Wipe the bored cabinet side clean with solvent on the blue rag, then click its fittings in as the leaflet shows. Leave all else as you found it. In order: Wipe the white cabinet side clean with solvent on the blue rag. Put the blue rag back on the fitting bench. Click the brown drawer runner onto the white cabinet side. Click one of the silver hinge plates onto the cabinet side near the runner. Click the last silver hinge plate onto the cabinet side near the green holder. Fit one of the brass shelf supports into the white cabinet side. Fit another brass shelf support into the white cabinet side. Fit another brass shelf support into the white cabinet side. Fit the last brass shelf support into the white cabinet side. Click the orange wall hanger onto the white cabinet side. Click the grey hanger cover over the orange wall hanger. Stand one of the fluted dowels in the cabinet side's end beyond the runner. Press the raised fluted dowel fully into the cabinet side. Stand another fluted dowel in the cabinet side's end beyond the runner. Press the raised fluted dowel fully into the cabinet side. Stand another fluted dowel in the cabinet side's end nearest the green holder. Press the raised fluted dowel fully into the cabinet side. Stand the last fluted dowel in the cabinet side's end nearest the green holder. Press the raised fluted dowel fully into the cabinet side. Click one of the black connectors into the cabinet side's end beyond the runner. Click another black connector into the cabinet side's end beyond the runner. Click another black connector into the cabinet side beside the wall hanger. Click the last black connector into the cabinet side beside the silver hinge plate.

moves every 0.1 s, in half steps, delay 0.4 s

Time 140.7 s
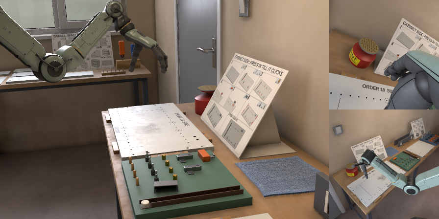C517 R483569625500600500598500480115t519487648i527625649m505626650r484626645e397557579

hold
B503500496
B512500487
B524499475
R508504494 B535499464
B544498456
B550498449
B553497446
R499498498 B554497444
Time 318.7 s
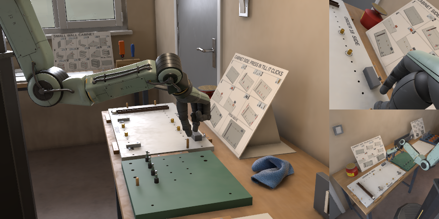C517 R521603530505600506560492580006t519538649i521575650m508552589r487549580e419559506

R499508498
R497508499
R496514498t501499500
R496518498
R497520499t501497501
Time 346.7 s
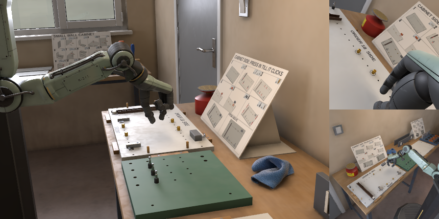C517 R493597544504600504579494561007t520538649i521575650m508553589r487548579e387563507

R492502392
R494502391
R493502394498500501500
R494504410
R496506433498500501500
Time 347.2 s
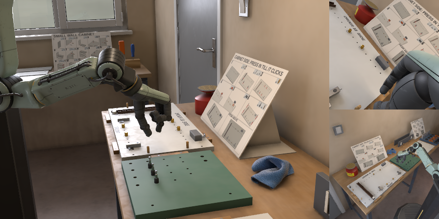C517 R490597514506600506579492561007t520538649i521575650m508553589r487548579e385562509

R497506463
R498504487
hold
hold
R500522500
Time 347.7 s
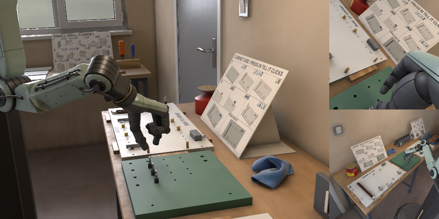C517 R489598490507600506579491561007t520538649i521575650m508553589r487548579e392563507

R498544501
R498548501
R498542501
R499526498
R499508498
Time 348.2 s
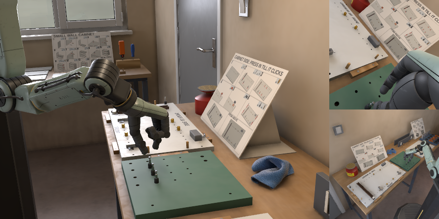C517 R489602490506600505579492561007t520538649i521575650m508553589r487548579e392563507

hold
hold
R500502500t500501500i500499500
R500504500t500505500i501496500
hold
Rt500505500i501495500
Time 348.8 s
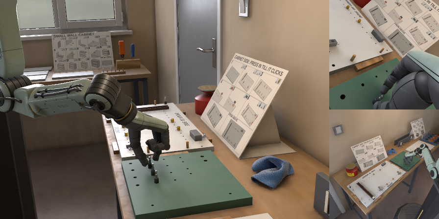C517 R488609490506600505579492561007t520538649i521575650m508553589r487548579e391563508

Rt500504500i500496500
Rt500504500i500496500
Rt499504500i500495500
Ri500495500
Rt500503499i500497499
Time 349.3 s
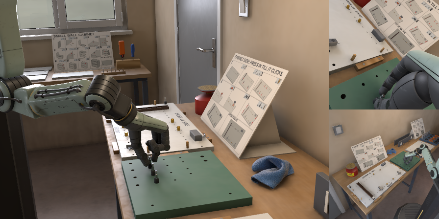C517 R488609490506600505579492561000t520543649i522570650m508553589r487548579e391563508

Rt501507497i501494497m500500497r500500498
Rt502511496i502492496m500500496r500500496
hold
R501498502i501491497m500500496r500500496
R501488502m500500496r500500497
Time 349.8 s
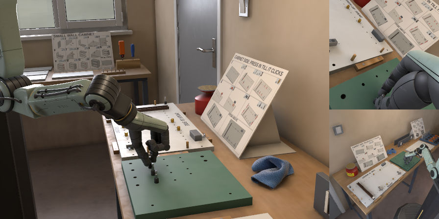C517 R488609490506600505579492561000t519545649i522567651m508553589r487548579e391563508

R500476500r500500497
R501454502m500500496r500501497
R501438509500498500500
R503446544500488500500m500500496r500501497
R504464582500476500500
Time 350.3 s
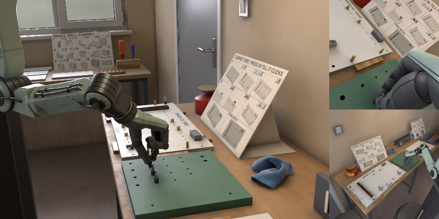C517 R488608490506600505579492561000t519547648i522567650m508553583r487549573e391563508

R502484600500474500500m500501497r500501497
R499496605501476502500
R490500606503482501500
R484500605502488499500r500501499
R481500604502492499500
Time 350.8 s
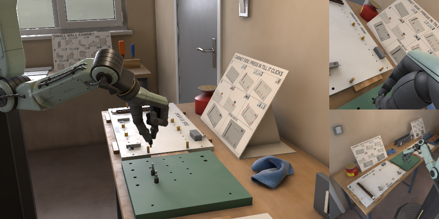C517 R489595502506600505571493570000t519547648i522567650m508553578r487550569e392563508

R479500604502494499500
R476502603
R473502603
R472500601504500499500
R474500600
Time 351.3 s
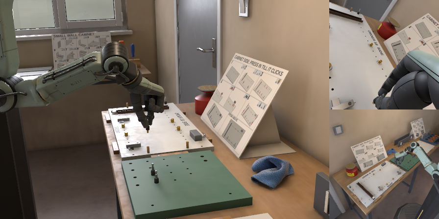C517 R485595531504600505561494579000t519547648i522567650m508554576r487551567e386563508

R475500599
R475500599
R475500599
R475502602
R473502603
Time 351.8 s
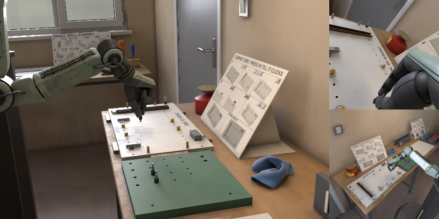C517 R477595560504600505561493579000t519547648i522567650m508554576r487551567e381562505

R473500603
R474500604
R474500604
R471500604502502499500
R471500604502504499500
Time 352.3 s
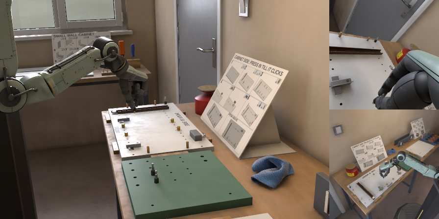C517 R470595588505600505561493579000t519547648i522567650m508554576r487551567e387563505

R467500602503506501500
R465500601503508501500
R458500598502514499500
R454500596500520500500
R452512590501524502500
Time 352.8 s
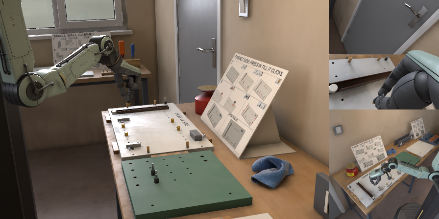C517 R462595616505600505563493578000t519547648i522567650m508554576r487551567e397562516

R453528580503526501500t503509497
R467542554502518499500
R486550522
R497536502
R501514497
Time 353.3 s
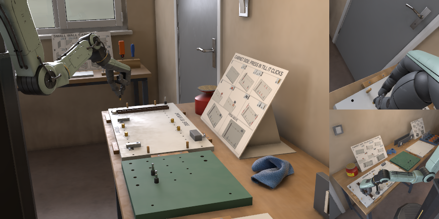C517 R449597643505600505576493565000t519547648i522567650m508554576r487551567e401559535

hold
hold
R497506499
R496512498
R498512497
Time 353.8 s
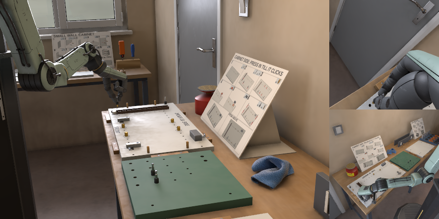C517 R446606648506600505579492561000t520547648i522567650m508554576r487551567e400557540

R499508498
R500506500
R498506501
R500504500
hold
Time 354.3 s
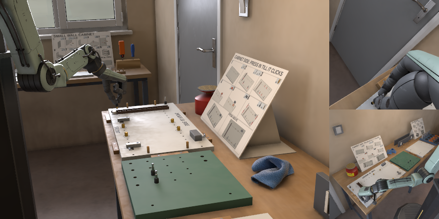C517 R445608647506600505579492561000t520547648i522567650m508554576r487551567e399557539

hold
R499512498
R499520498
R498524497
R498528497
